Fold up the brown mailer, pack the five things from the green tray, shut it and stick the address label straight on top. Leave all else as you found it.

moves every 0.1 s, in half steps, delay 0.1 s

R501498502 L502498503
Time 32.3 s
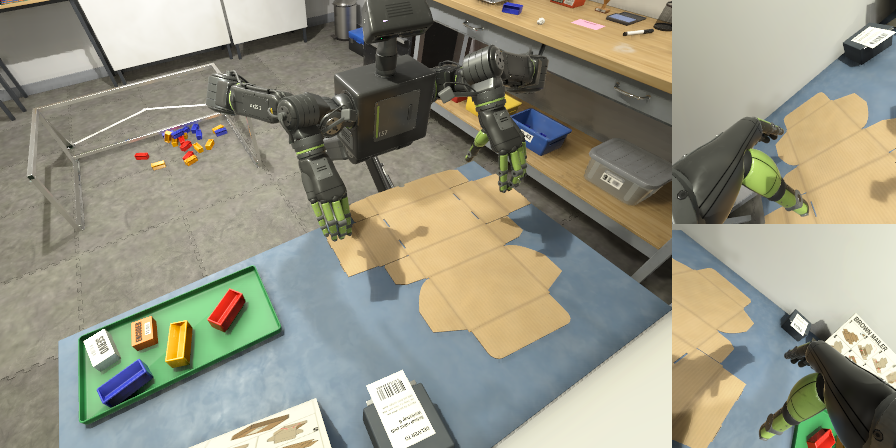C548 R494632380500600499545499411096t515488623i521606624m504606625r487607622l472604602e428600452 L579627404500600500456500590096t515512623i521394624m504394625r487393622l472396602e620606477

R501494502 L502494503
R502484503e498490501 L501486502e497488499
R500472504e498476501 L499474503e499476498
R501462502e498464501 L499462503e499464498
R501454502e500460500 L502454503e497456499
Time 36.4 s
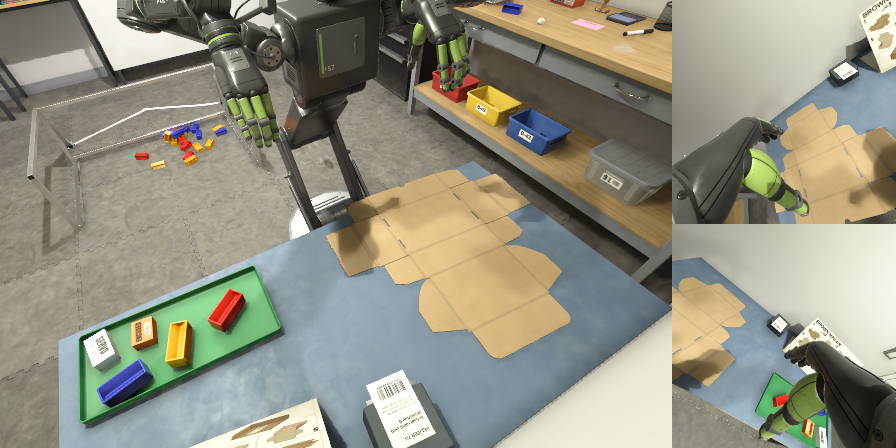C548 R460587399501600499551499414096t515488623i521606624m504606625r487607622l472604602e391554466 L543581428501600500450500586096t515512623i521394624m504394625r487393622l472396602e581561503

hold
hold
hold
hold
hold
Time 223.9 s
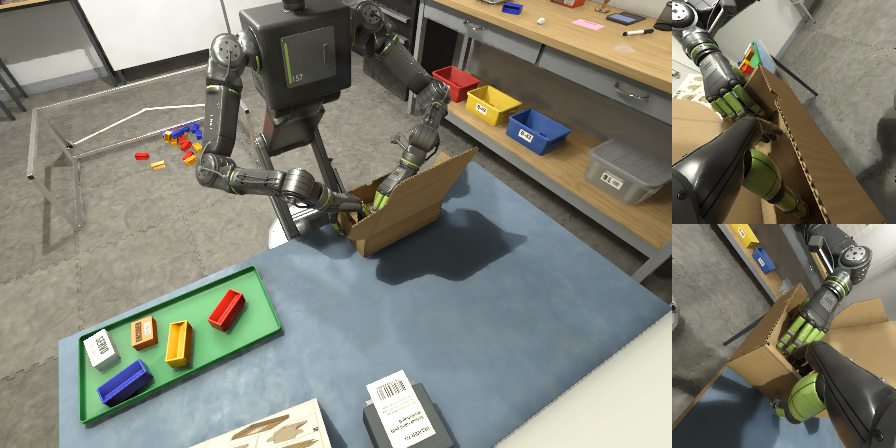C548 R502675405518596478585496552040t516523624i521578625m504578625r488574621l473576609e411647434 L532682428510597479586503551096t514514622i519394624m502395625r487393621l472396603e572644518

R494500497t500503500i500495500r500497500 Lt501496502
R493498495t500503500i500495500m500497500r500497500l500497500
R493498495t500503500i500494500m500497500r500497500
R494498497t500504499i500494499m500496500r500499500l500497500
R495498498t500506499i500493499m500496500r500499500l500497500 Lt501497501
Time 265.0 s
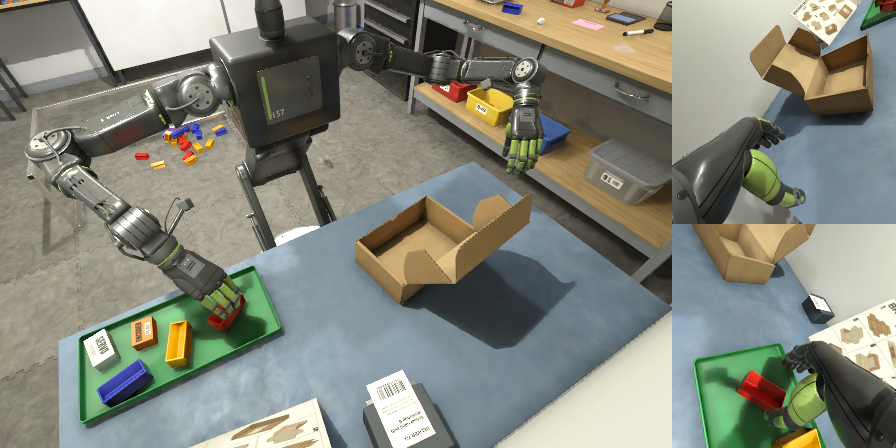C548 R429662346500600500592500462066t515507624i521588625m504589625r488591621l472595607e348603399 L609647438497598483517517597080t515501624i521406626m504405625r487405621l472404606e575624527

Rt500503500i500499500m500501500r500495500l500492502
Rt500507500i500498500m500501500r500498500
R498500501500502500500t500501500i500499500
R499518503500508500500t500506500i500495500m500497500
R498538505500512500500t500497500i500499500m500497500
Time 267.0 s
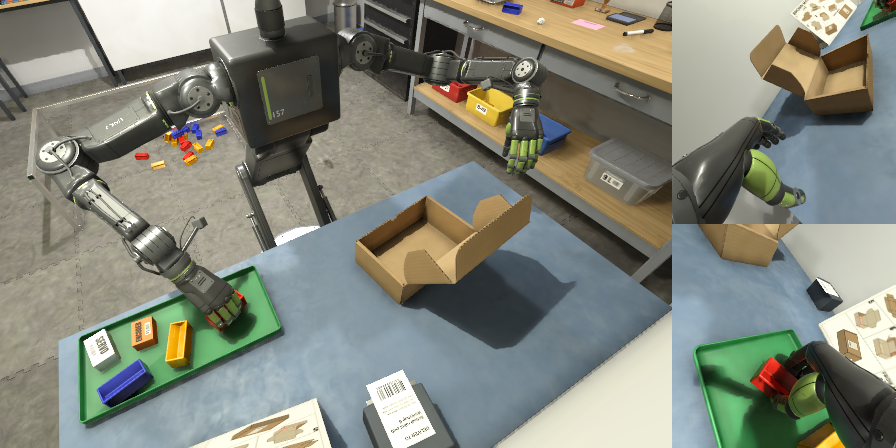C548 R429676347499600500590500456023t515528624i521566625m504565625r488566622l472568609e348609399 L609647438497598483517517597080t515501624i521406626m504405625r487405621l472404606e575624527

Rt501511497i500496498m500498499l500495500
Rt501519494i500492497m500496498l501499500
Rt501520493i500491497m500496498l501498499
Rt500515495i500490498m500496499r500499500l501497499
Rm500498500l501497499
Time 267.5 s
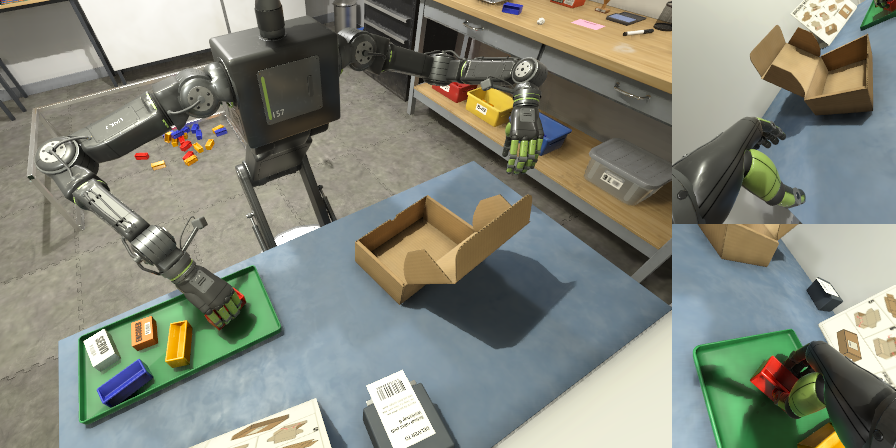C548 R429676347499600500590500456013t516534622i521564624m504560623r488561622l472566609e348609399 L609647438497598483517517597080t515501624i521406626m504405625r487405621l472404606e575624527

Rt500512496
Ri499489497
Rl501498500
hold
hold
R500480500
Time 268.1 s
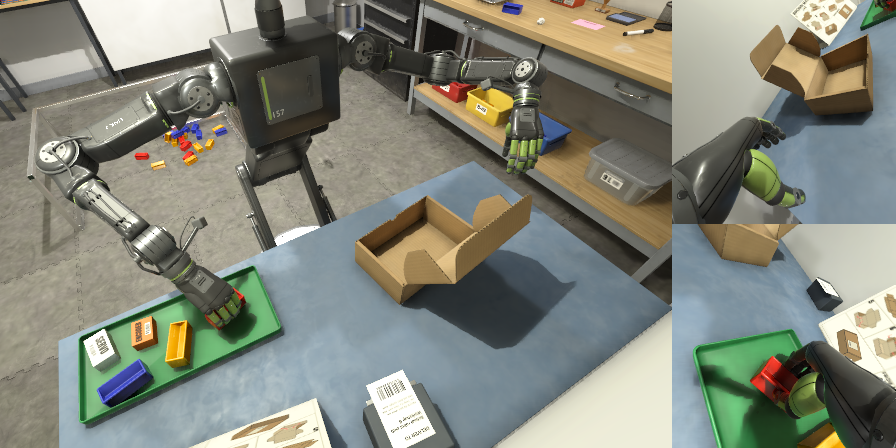C548 R429676347499600500590500456012t516534622i520564625m504559624r488560622l473566609e348609399 L609647438497598483517517597080t515501624i521406626m504405625r487405621l472404606e575624527

R500458500
R502424499
R510400501502498499500
R540406510502490499500
R573432521500482500500
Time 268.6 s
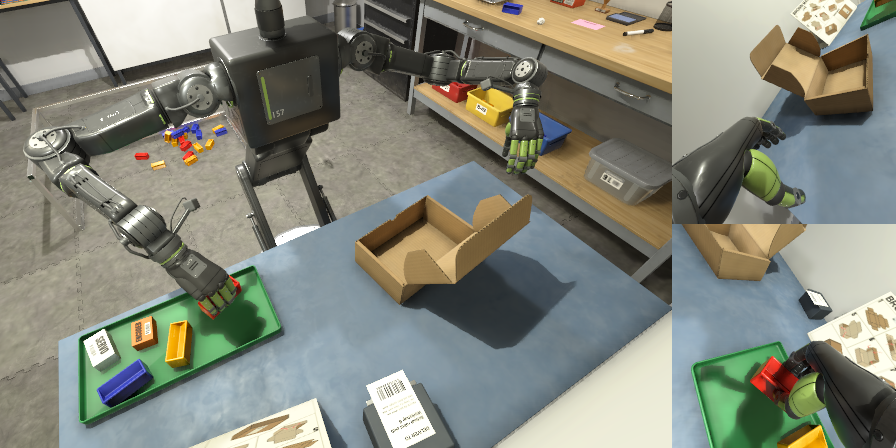C548 R431659347500600500590500457012t516534622i520564625m504559624r488560622l473566609e347602399 L609647438497598483517517597080t515501624i521406626m504405625r487405621l472404606e575624527

R599462525500476500500
R610480528500474500500
R613488531500472500500
R613486531499472498500
R612486534499472498500
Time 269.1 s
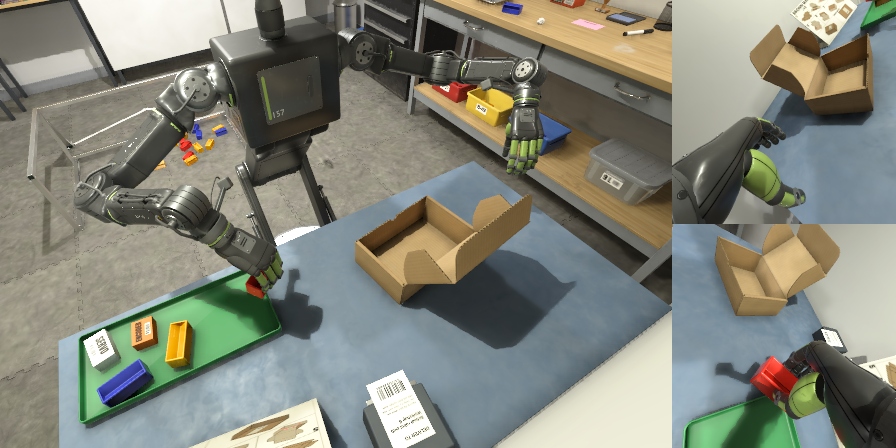C548 R458651355499600500598501479012t516534622i520564625m504559624r488560622l473566609e366624387 L609647438497598483517517597080t515501624i521406626m504405625r487405621l472404606e575624527

R612484536500472500500t500512497i500490497l499497499
R609486536500472500500
R608488534499472498500
R610494533501474497500
R611496535501474497500
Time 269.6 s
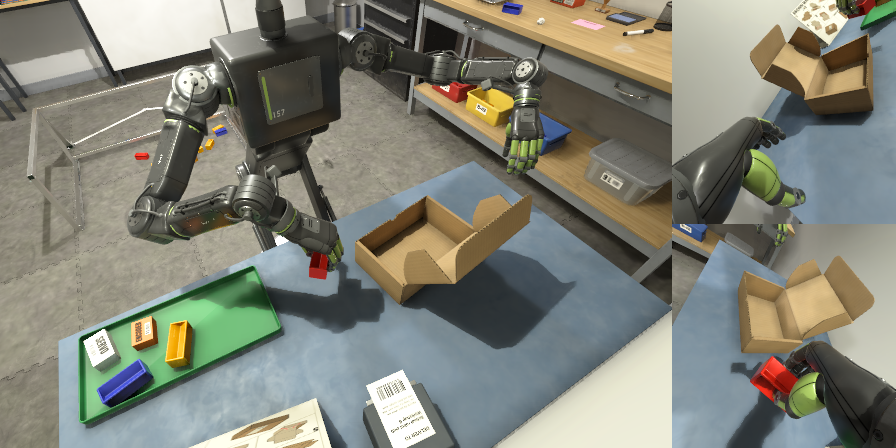C548 R489648364499600500600501505013t516533623i521563624m504559623r488560622l471566609e396632376 L609647438497598483517517597080t515501624i521406626m504405625r487405621l472404606e575624527

R608498538499472498500
R606498542499472498500l502497500
R602500551499472498500
R597502560499470498500
R595504564499470498500
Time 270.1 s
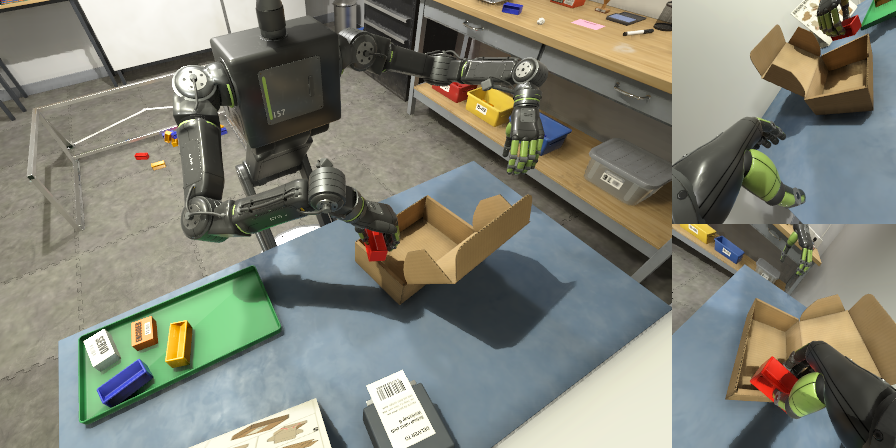C548 R518649376499600500595501531013t516533623i521563624m504559623r488560622l472566609e426631374 L609647438497598483517517597080t515501624i521406626m504405625r487405621l472404606e575624527

R592504568501470497500
R592504568501470497500
R592506568499472498500e595466534
R586524564499474498500e584456531
R573546553499476498500e572456531
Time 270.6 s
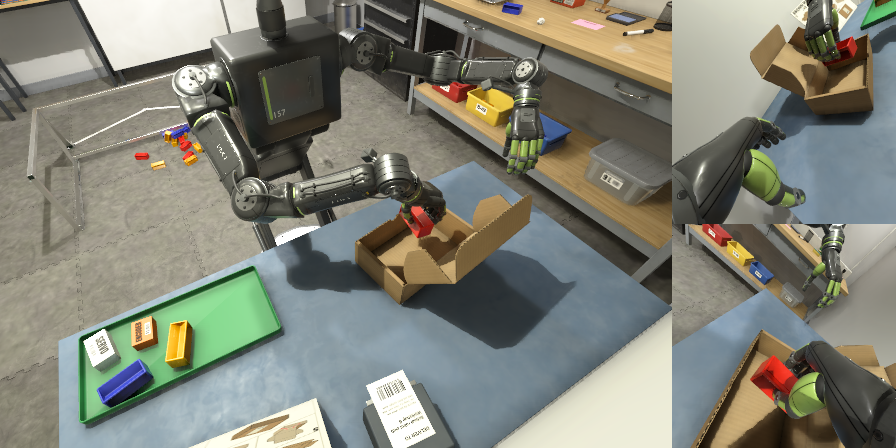C548 R544651394499600500583501556012t516534623i521563624m504559624r488560622l472566609e452625382 L609647438497598483517517597080t515501624i521406626m504405625r487405621l472404606e575624527

R546576529501486497500e545476523
R519596505501494497500e519494514
R502586495e508506510
R496562497e504508507
R496538500e503506505
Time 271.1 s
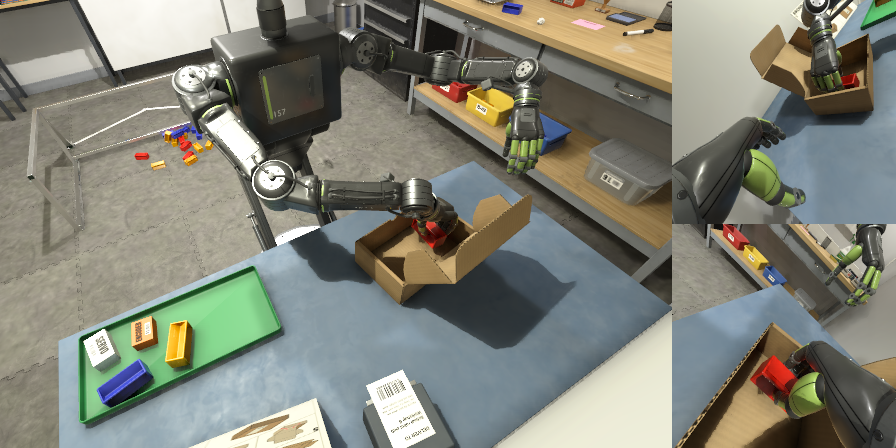C548 R554672398500600500577500564012t516534623i521563624m504559624r488560622l472566609e463620388 L609647438497598483517517597080t515501624i521406626m504405625r487405621l472404606e575624527

R497522502500502500500t500509497i500494498l500498499e505502504
R497508502t500503500i500498500l500499500
Rt500499500i500501500m500501500r500501500l500501500
Rt500497500i500503500m500504500r500504500l500503500
R497498499t500496500i500504500m500506500r500506500l500505500
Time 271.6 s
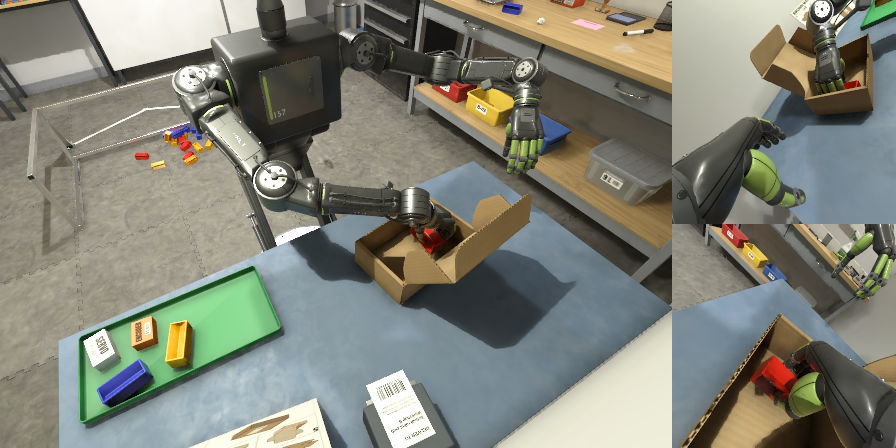C548 R553677398500600500578500563015t516531623i521565624m504560624r488560622l472567609e463620388 L609647438497598483517517597080t515501624i521406626m504405625r487405621l472404606e575624527

Rt500486500i500514500m500515501r500513500l500513500
Rt499487501i500512501r500511500l500510500
Ri500506501m500509501r500510500
Rm500504501
Rm500503501
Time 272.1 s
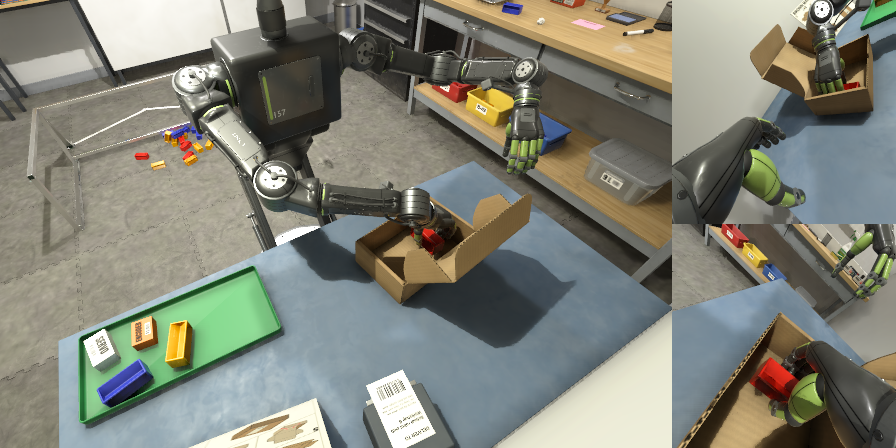C548 R554677398500600500578500563044t515517624i521577625m504575625r488576622l472579609e463621388 L609647438497598483517517597080t515501624i521406626m504405625r487405621l472404606e575624527

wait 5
R496496500m499501500
hold
hold
Rm500499500
Rm501499500
R497494502
R497476502e502482495
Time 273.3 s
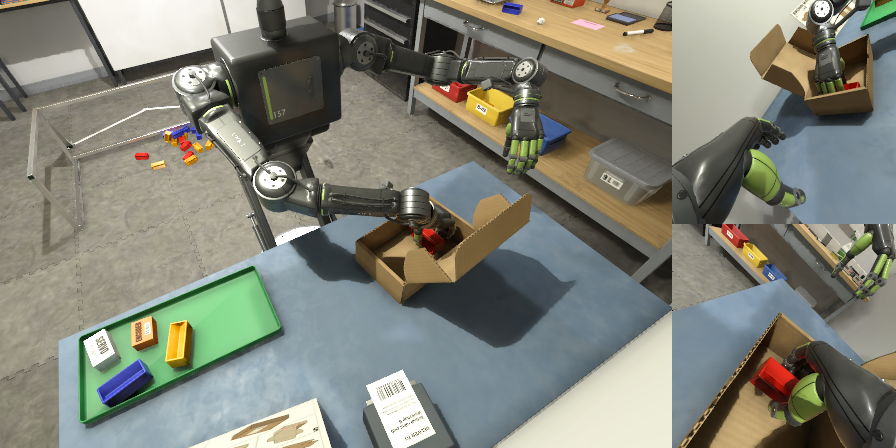C548 R553677398500600500578500563045t515517624i521576626m504577626r488577622l472579609e463620388 L609647438497598483517517597080t515501624i521406626m504405625r487405621l472404606e575624527

R496452500e503462485
R494418501e495448478
R487394501e485444474
R461398483500502500500e460452461
R430422461500506500500t500494500i500506500m500506500r500506500l500506500e437464448
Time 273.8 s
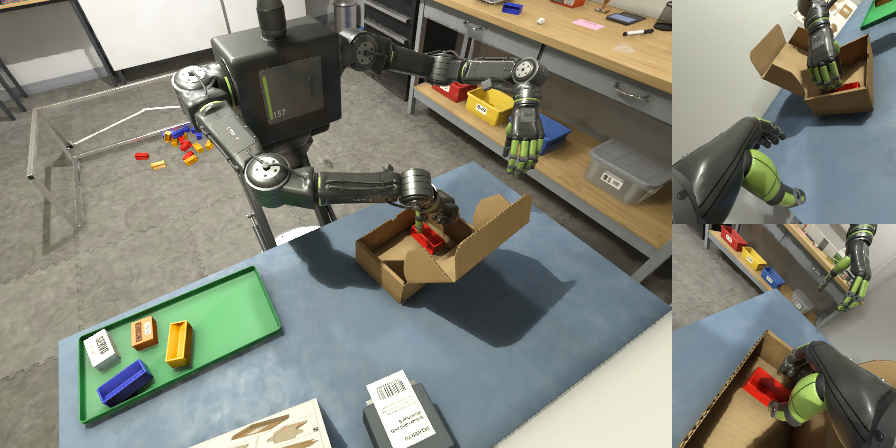C548 R552661398500600500578500563045t515517624i521576626m504577626r488577622l472579609e460610383 L609647438497598483517517597080t515501624i521406626m504405625r487405621l472404606e575624527

R410456440500508500500t500493500i500507500r500507500l501504500e413478446
R400480432500510500500l500504500
R397492429501510502500m500502500l500502500
R395492430501510502500
R396492432501510502500
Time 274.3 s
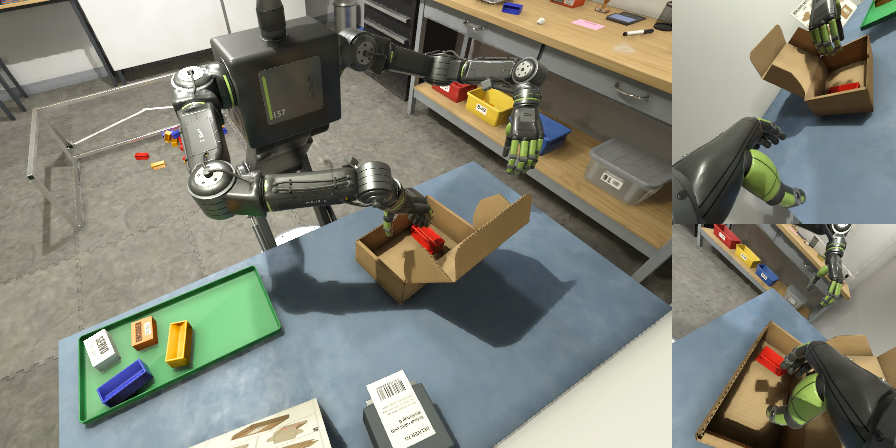C548 R530649383500600499582500557058t515510624i521583626m504583625r488584622l473585609e437606369 L609647438497598483517517597080t515501624i521406626m504405625r487405621l472404606e575624527

R393494436501510502500e400496485
R391494439500508500500e401492491
R388496446500508500500e399496499
R386498451501510502500e401502507
R384500452501510502500e400500514
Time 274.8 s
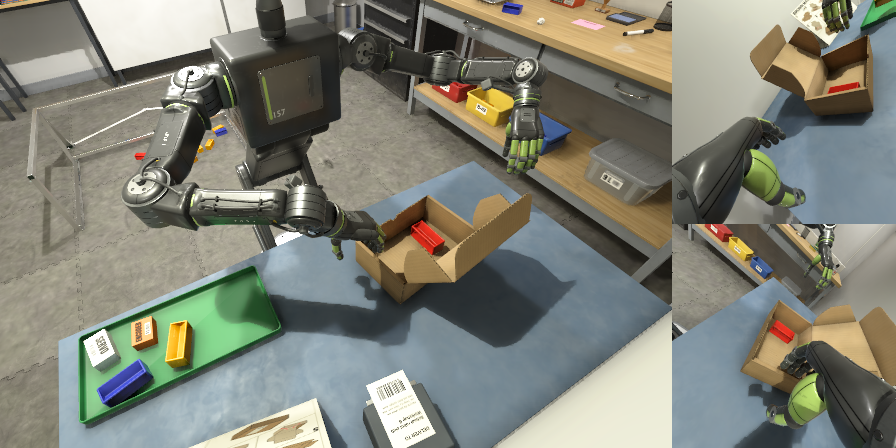C548 R501648366501600500587500549058t515510624i521583626m504583625r488584622l473586609e408605365 L609647438497598483517518597080t515501624i521406626m504405625r487405621l472404606e575624527

R384502452500508500500e408500519
R384506452500508500500e409494525
R385508454501510502500
R385508454501510502500
R384508452501510502500
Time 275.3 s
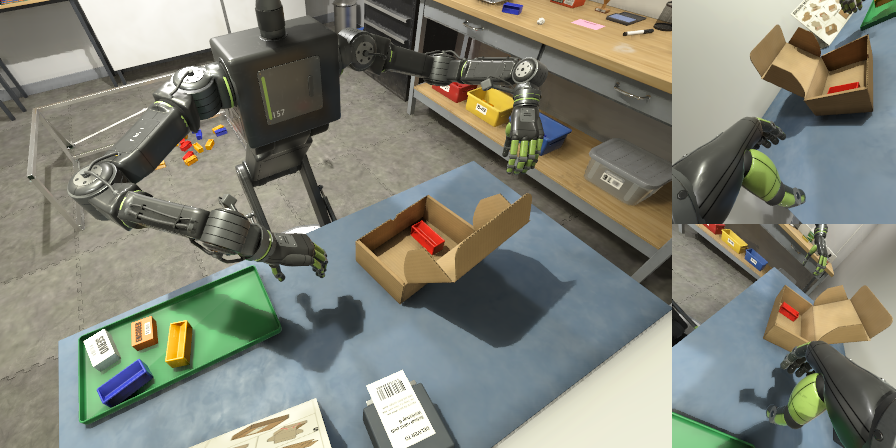C548 R470649353500600500591500541058t515510624i521583626m504583625r488584622l473586609e382604371 L609647438497598483517517597080t515501624i521406626m504405625r487405621l472404606e575624527

R384508452500510500500
R385508454500508500500
R385508454501508502500
R387506453501510502500e459484530
R387506453500510500500
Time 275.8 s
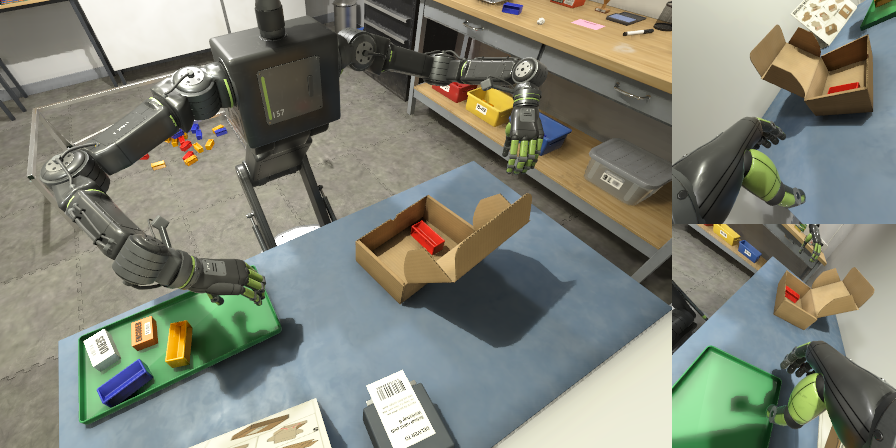C548 R440652340500600500594500533058t515510624i521583626m504583625r488584622l473586609e365604380 L609647438497598483517517597080t515501624i521406626m504405625r487405621l472404606e575624527

R387504453498510501500
R389510456498508501500
R407538465501508502500
R434560475
R465546487
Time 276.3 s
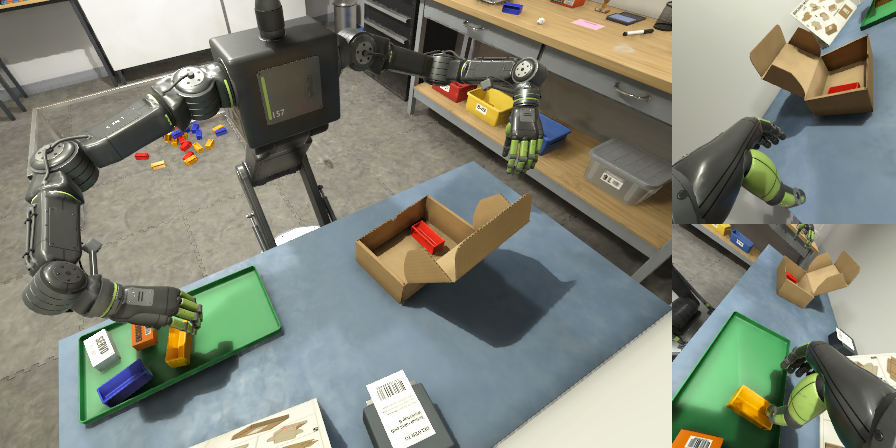C548 R411656327500600500597500525058t515510624i521583626m504583625r488584622l473586609e359602385 L609647438497598483517517597080t515501624i521406626m504405625r487405621l472404606e575624527

R489514497498502501500
R501498502
hold
hold
hold
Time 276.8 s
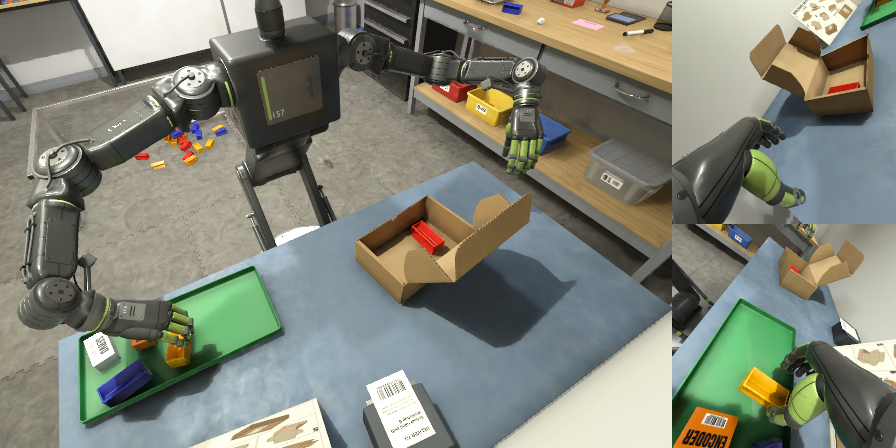C548 R406662326500600500597500523058t515510624i521583626m504583625r488584622l473586609e360604385 L609647438497598483517517597080t515501624i521406626m504405625r487405621l472404606e575624527

hold
R503498501
hold
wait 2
R499520503
R500540504
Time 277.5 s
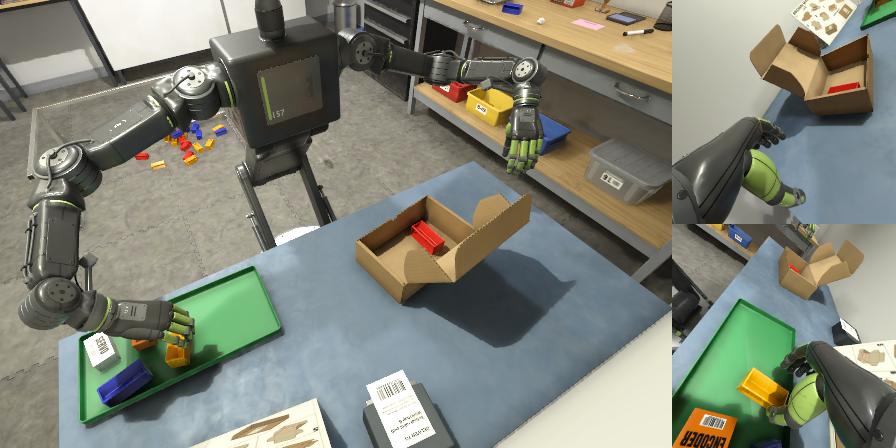C548 R407662325500600500597500523058t515510624i521583626m504583625r488584622l473586609e360604385 L609647438497598483517517597080t515501624i521406626m504405625r487405621l472404606e575624527

R502550503
R498546501
R498538501
R499528503
R499514503
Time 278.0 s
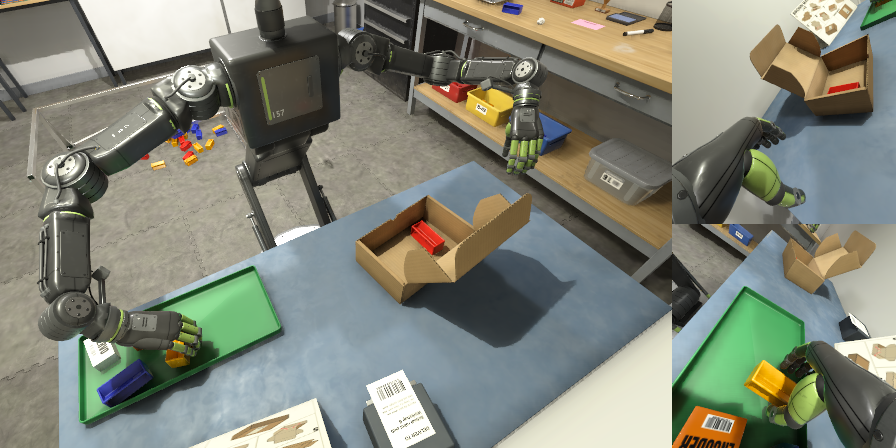C548 R407674325500600500597500523058t515510624i521583626m504583625r488584622l473586609e362608384 L609647438497598483517517597080t515501624i521406626m504405625r487405621l472404606e575624527

hold
hold
Rt500507500i500494500m500494500r500494500l500494500
Rt500513500i500488500m500488500r500488500l500488500
Rt500512500i500488500m500488500r500488500l500489500
Rt500511500i500487500m500487500r500488500l500489500
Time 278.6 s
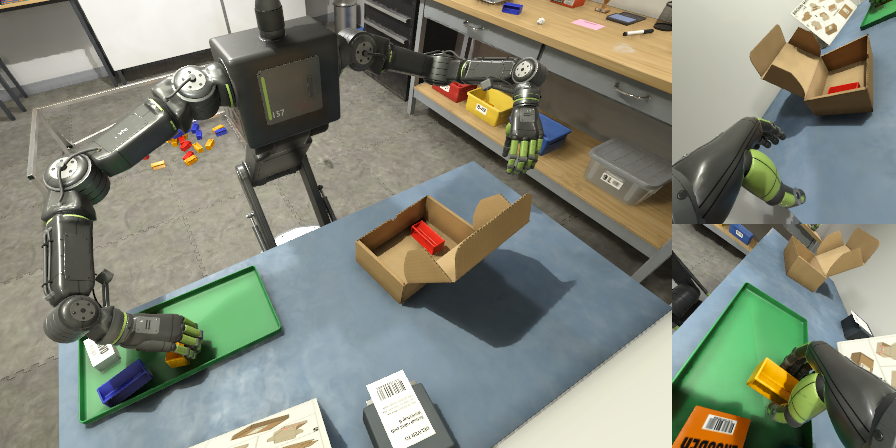C548 R407676326500600500597500523046t515516624i521577626m504577626r488578622l473579609e362609384 L609647438497598483517517597080t515501624i521406626m504405625r487405621l472404606e575624527

Rt500509500i500494500m500494500r500495500l500496500
Rt500502500i500494500m500494500r500495500l500495500
Rt500503500r500496500l500496500
Rt500503499i500497499m500499499r500492500l500492500
Rt501512497i500494498m500498499
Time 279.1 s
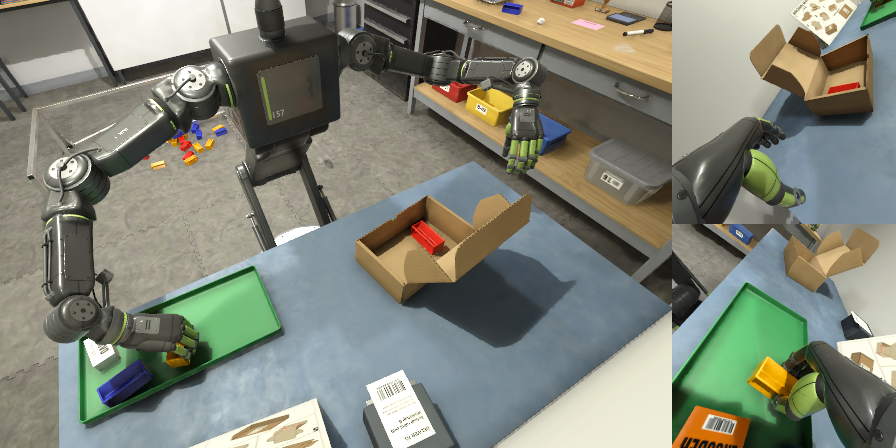C548 R407676326500600500597500523023t515526625i521565626m504564626r488566622l473568610e362609384 L609647438497598483517517597080t515501624i521406626m504405625r487405621l472404606e575624527

Rt502520494i500490497m500496498l500498499
Rt501519494i500490497l500498499
Ri500488497m500496499r500499500l501498499
R499498503i499488496l501498500
hold
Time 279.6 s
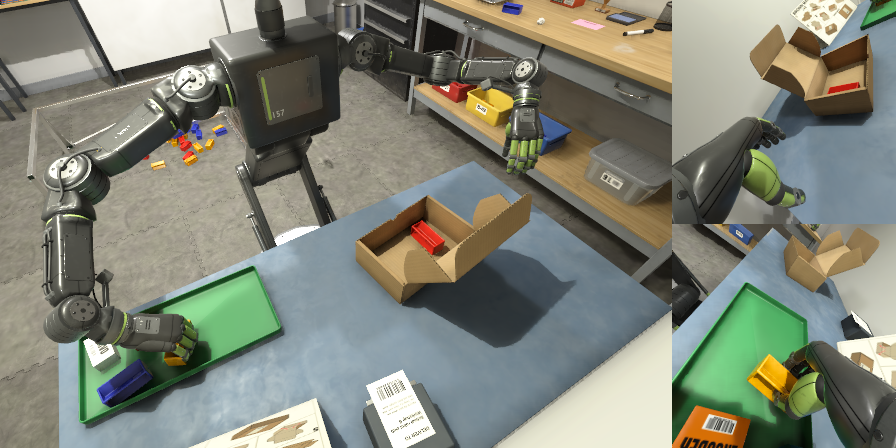C548 R407676326500600500597500523013t516533623i521563625m504559623r488559622l472565609e362609384 L609647438497598483517517597080t515501624i521406626m504405625r487405621l472404606e575624527

hold
hold
R498480501
R500458500
R501424502e487468505
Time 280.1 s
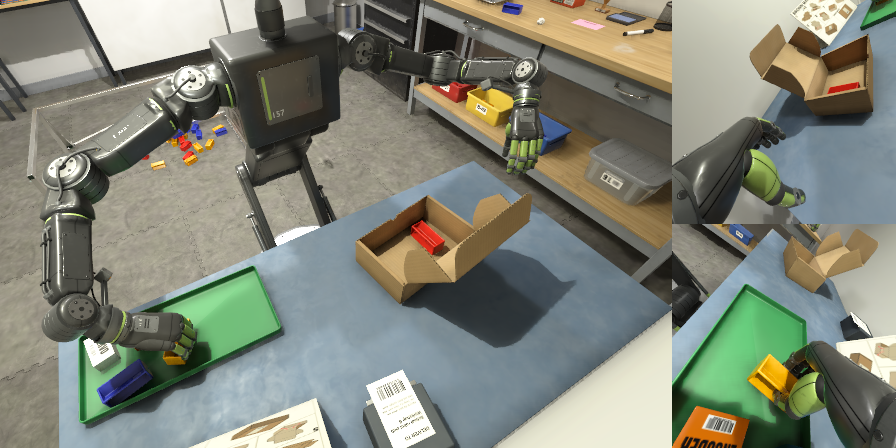C548 R407674326500600500597500523013t516533623i520563624m504558624r488559622l472565609e362608384 L609647438497598483517517597080t515501624i521406626m504405625r487405621l472404606e575624527

R510400506
R539408517500496500500t500514496l501497499
R570434532500492500500
R593462540500490500500
R602484544502490499500
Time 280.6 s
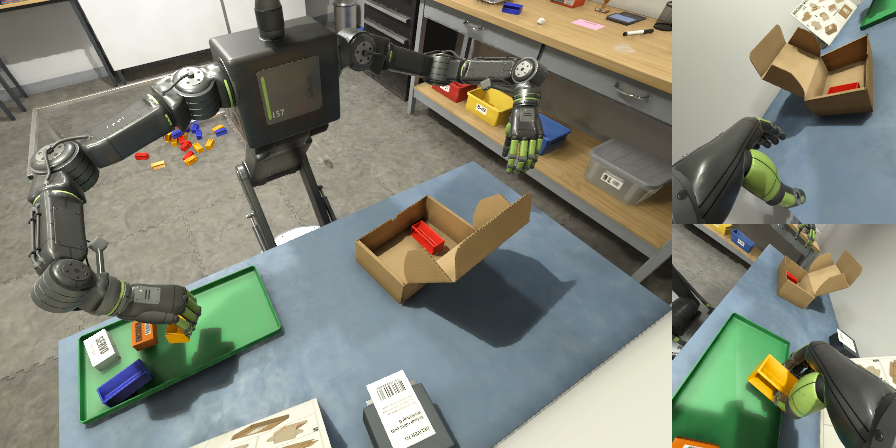C548 R418654330500600499596500527013t515533623i520563624m504558624r488559622l472565609e360602385 L609647438497598483517517597080t515501624i521406626m504405625r487405621l472404606e575624527

R608492546502490499500
R606492546500490500500e532504475
R607490548499488498500e539502471
R607488548499488498500
R606488546499488498500
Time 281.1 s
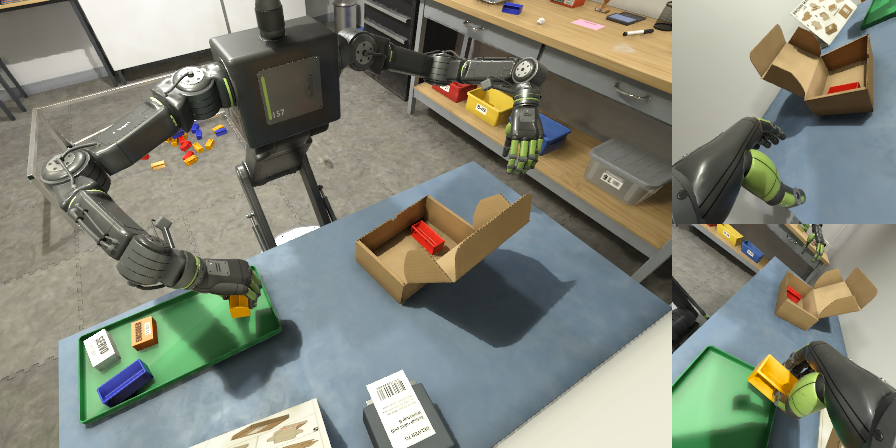C548 R447652343500600500593500537013t515533623i520563624m504558624r488559622l472565609e368603379 L609647438497598483517517597080t515501624i521406626m504405625r487405621l472404606e575624527

R606488546500490500500
R604488547502490499500
R604488547501488497500e574500468
R603490546499488498500
R606492546499490498500
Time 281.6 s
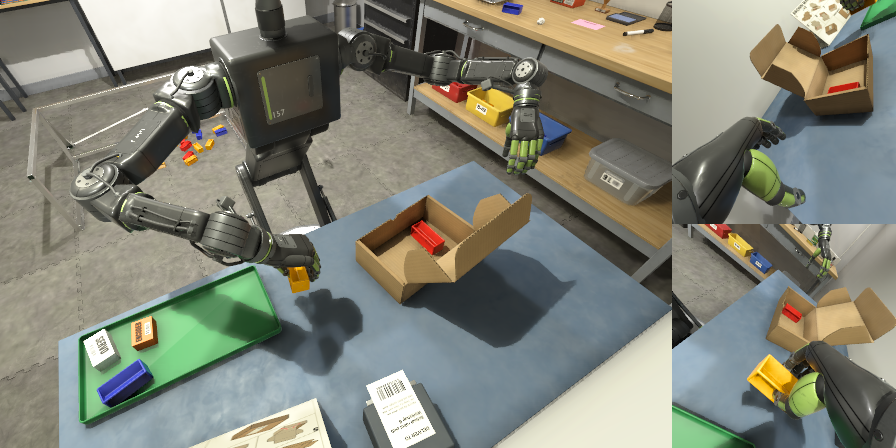C548 R476649355500600500589500546013t515533623i520563624m504558624r488559622l472565609e385605370 L609647438497598483517517597080t515501624i521406626m504405625r487405621l472404606e575624527

R606494546500490500500
R604494547500490500500e599500484
R604498547499488498500e598498491
R602500548499488498500t499514496i500489498l502498500e602500498
R601504549499490498500e601500505
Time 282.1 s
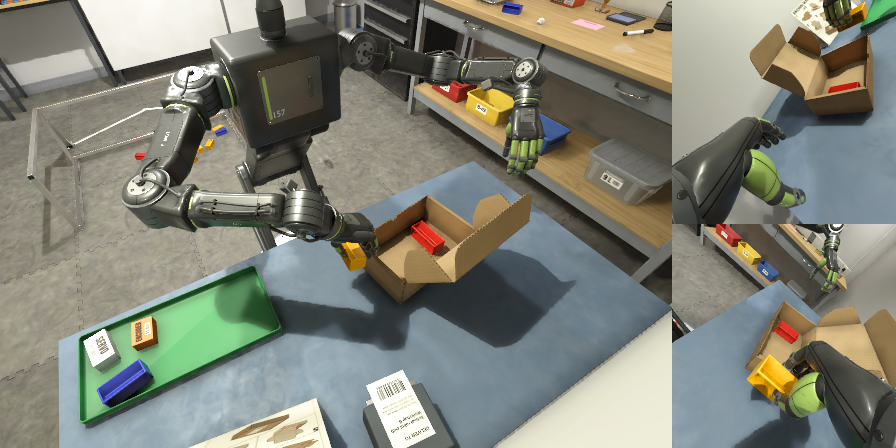C548 R505649368499600500583501556013t515533623i520563624m504558624r488559622l473565609e411605365 L609647438497598483517517597080t515501624i521406626m504405625r487405621l472404606e575624527

R597510551499490498500
R589530549501490497500
R576554542501492497500i500488496l500498499
R548582524499494498500
R520598507
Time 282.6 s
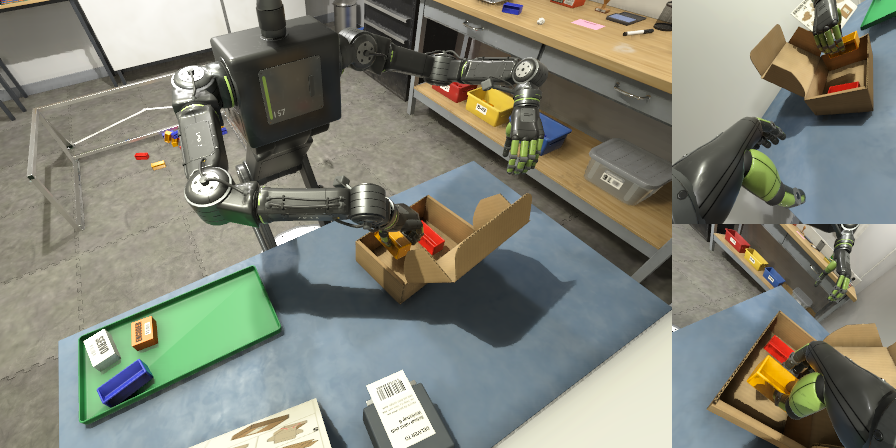C548 R529658380500600500578500563013t514532623i521563625m504558624r488559622l473566609e437609370 L609647438497598483517517597080t515501624i521406626m504405625r487405621l472404606e575624527

R503586496e513540516
R497560499
R496536500
R497522502t501511497i499492498l501498500
R498510501t500504499i500497499l500499500
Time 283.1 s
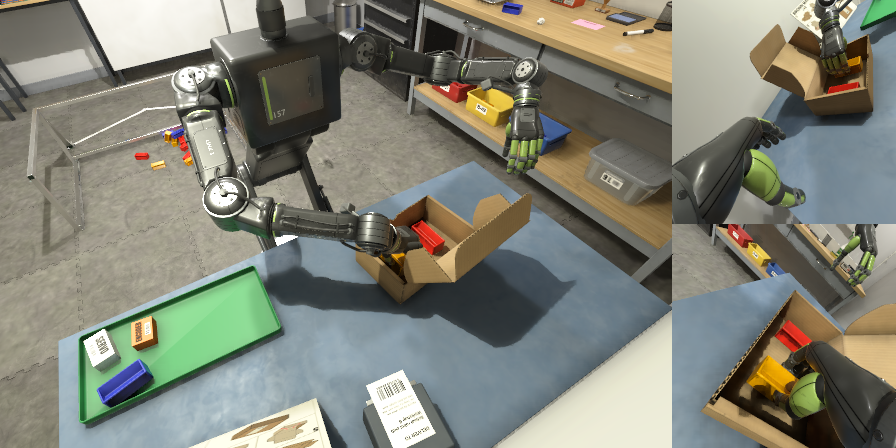C548 R531676380500600500578500563013t514532623i521562625m504558624r488559622l473567609e441619374 L609647438497598483517517597080t515501624i521406626m504405625r487405621l472404606e575624527

Rt500499500i500501500m500501500r500501500l500501500
Rt500497500i500502500m500504500r500504500l500503500
Rt500495500i500504500m500506500r500506500l500505500
Rt501486501i500513500m500515501r500513500l500512500
Rt501486501m500514501l500509500
